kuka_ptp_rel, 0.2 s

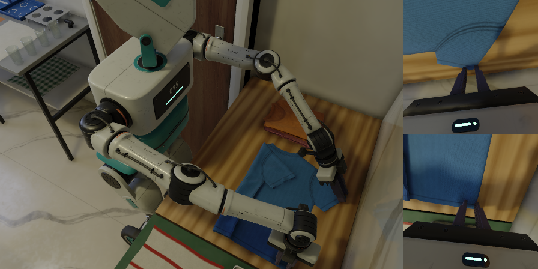R joints 91 8 -114 25 -67 81 -76, 652 -210 15, 0 0 -100, 100 1 0, 22. L joints 94 6 -122 46 90 -45 49, 747 109 19, 55 0 -84, -1 100 -1, 24. Torso joints 292. Base. Camera 607 -618 1013, -32 56 -77, 87 50 -1

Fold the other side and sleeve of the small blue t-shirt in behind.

R: PTP_REL {A1 0.32, A2 0.69, A3 -0.09, A4 1.69, A5 -0.11, A6 -0.37, A7 0.86}
L: PTP_REL {A1 -0.18, A2 -0.17, A3 0.14, A4 -0.51, A5 0.13, A6 -0.05, A7 -0.37}
